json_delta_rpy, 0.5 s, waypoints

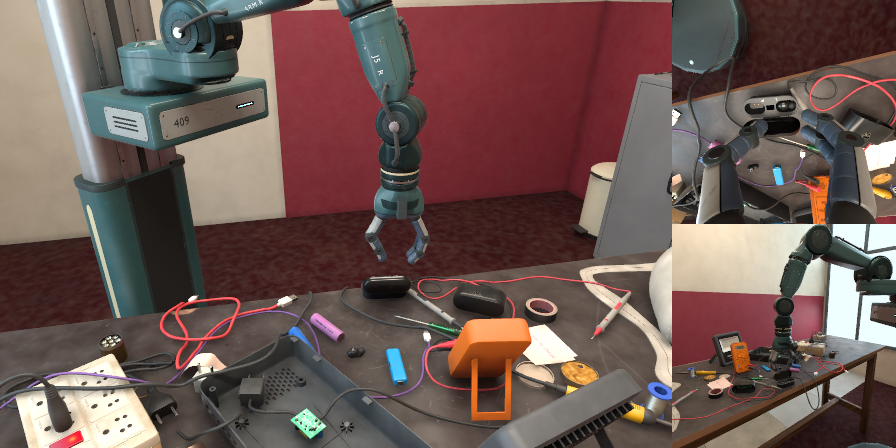R 521 70 78, 1 0 -100, 82 57 1, 34, tips 0 -24 122, 10 24 124, -10 24 123. Camera 834 -552 477, -52 73 -44, 82 57 -2

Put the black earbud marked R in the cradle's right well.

{"arm": {"position": {"x": 22.3, "y": -157.6, "z": -7.6}, "rotation": {"roll": 0.0, "pitch": 0.5, "yaw": 10.8}, "thumb": {"thumb_x": 0.0, "thumb_y": -0.3, "thumb_z": 0.0}, "index": {"index_x": 0.0, "index_y": 0.4, "index_z": -0.1}, "middle": {"middle_x": 0.0, "middle_y": 0.3, "middle_z": -0.1}}}
